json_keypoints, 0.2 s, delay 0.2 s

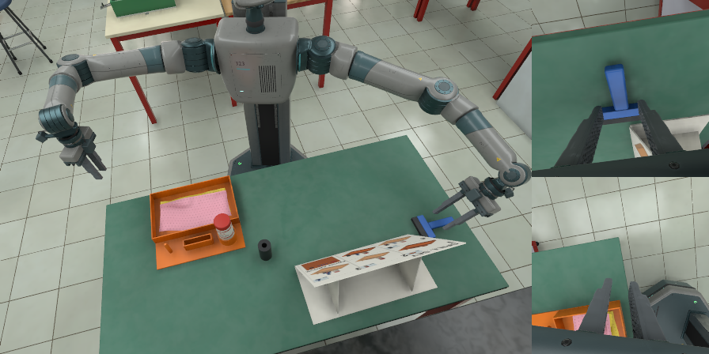R 536 -520 209, 0 0 -100, -100 0 0, 26. L 567 679 43, 18 -54 -82, 95 33 -1, 54. Base. Camera 1145 173 1096, -57 -10 -82, -9 99 -6
{"right": {"points": [535.8, -519.9, 328.7, 559.3, -519.9, 208.8, 513.0, -520.1, 208.6]}, "left": {"points": [544.9, 744.5, 141.0, 601.7, 691.4, 42.5, 531.8, 667.3, 42.9]}, "base": [0.0, 0.0, 0.000]}

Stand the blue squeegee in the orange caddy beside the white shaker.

{"right": {"points": [536.2, -520.4, 328.3, 559.7, -520.2, 208.4, 513.4, -520.4, 208.3]}, "left": {"points": [546.3, 741.4, 117.5, 603.3, 688.5, 18.9, 533.4, 664.4, 19.2]}, "base": [0.1, 0.0, 0.000]}
